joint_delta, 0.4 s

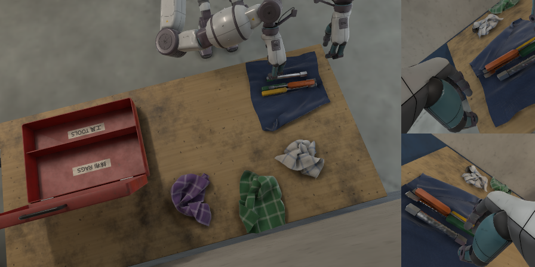R joints 96 24 -54 114 30 -110 65, 744 -6 876, 2 -1 -100, 99 -12 2, 39, tips 21 29 153, 30 87 155, 6 88 154. L joints 75 40 -20 120 42 -99 28, 737 250 881, 3 0 -100, -99 12 -3, 38, tips 21 -29 154, 30 -87 155, 6 -87 155. Torso joints 284. Base. Camera 1279 -449 2020, -29 5 -96, 30 95 -4

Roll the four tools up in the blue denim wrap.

R511583449571546526559499t500500500i500500500m500501500 L494461451514448498535499t500500500i500500500m500500500 T501 B500500500
